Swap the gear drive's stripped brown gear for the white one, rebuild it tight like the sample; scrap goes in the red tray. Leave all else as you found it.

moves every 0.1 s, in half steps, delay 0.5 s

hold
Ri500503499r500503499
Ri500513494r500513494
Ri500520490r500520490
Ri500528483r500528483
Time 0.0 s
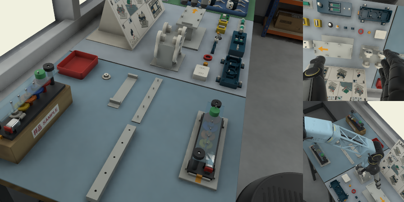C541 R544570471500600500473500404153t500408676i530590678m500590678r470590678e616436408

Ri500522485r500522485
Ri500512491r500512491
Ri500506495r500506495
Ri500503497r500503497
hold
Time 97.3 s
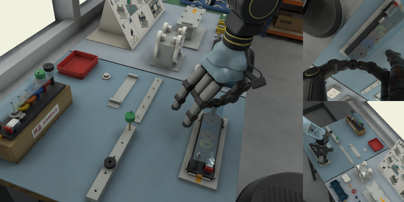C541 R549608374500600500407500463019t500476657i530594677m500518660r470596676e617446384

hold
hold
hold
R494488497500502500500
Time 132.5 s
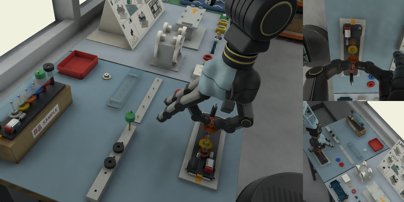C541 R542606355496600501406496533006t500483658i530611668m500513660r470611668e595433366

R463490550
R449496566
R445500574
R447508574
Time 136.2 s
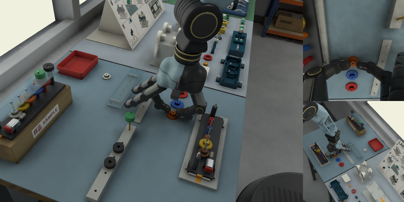C541 R524622379496600501406496533014t500480658i530620661m500517660r470622660e579449382

R534452438
R540466423
R545480417e525474455
R546492419
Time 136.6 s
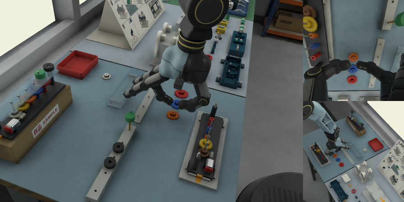C541 R524612378496600501406495533014t500480658i530624657m500517660r470622660e584444382

R540498425
R530504443
R520510462
R510508483
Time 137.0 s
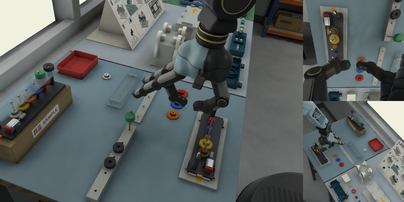C541 R532603364495600501406495533014t500480658i530625657m500517660r470622660e593435374

hold
R500500500
hold
R500504500
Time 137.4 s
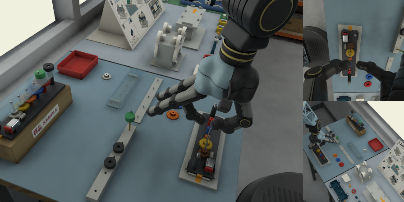C541 R539603350496600502406495533014t500480658i530625657m500517660r470622660e596432364

R500522500
R500542500
R500552500
R502546500
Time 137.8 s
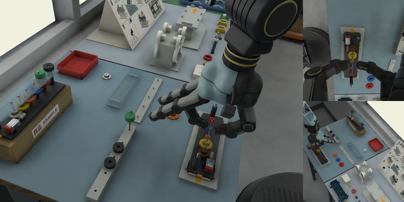C541 R540604349496600501406496533014t500480658i530625657m500517660r470622660e596432363

R502526500
R500508500
hold
Rt500502500m500498500r500503497
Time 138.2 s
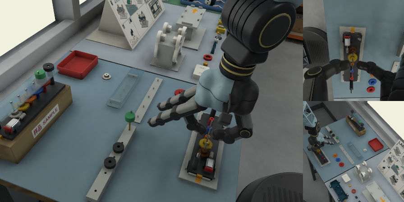C541 R540610349496600501406496533014t500480658i530625657m500517660r470622660e592435362

Rt500505500m500495500
R500500500t500505500m500495500
Rt500505500m500495500
Rt500499499m500499499
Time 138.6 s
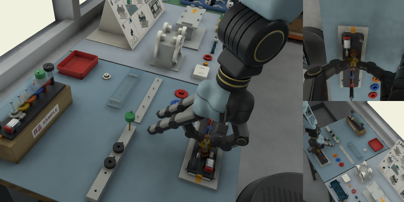C541 R540615349496600501406496533014t500480658i530625657m500517660r470622660e587439360

Rt500500499i500497503m500497498r500502498
Ri500494505r500499501
Rt500502499i500493506m500497499r500498502
Rr500498501
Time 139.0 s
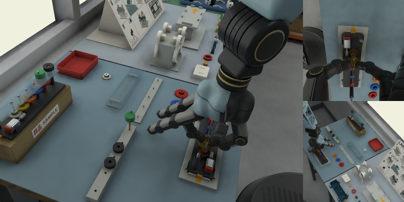C541 R540614349496600501406496533007t500484658i530625657m500514661r470621660e587439360

Ri500495504r500498501
Ri500496503r500498501
Rr500494504
R500490500i500497502e498490504
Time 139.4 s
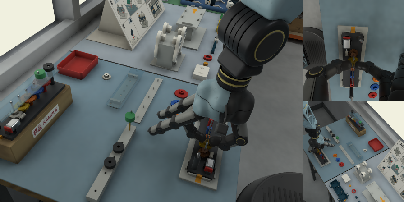C541 R540615349496600501406496533007t500483658i530621660m500513660r470619662e587439360

R500474500e498476504
R500462500i500497502r500498502e498462500
R500462500e498462498
R500472500e498472500
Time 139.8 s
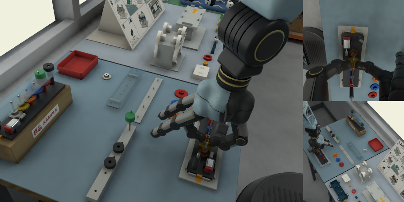C541 R540614349496600501406496533006t500483658i530615665m500513660r470616664e587439360

Re500488500
Ri500499501r500500499
R500498500
Rr500499500
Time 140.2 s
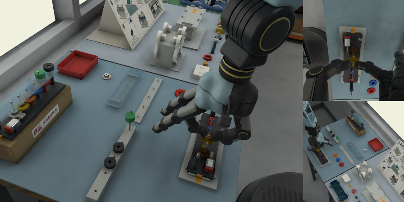C541 R540609349496600501406496533006t500483658i530612667m500513660r470612667e587434361

Ri500500499
R500498502
R495488507
R484480516i500500501
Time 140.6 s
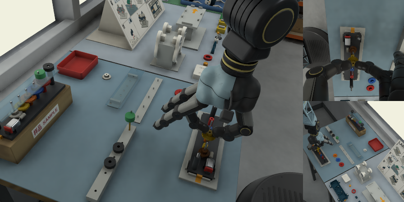C541 R540606349496600501406496533006t500483658i530612667m500513660r470610668e587430361

R461482534
R443492554
R429502568i500502498
R429510568i500505496
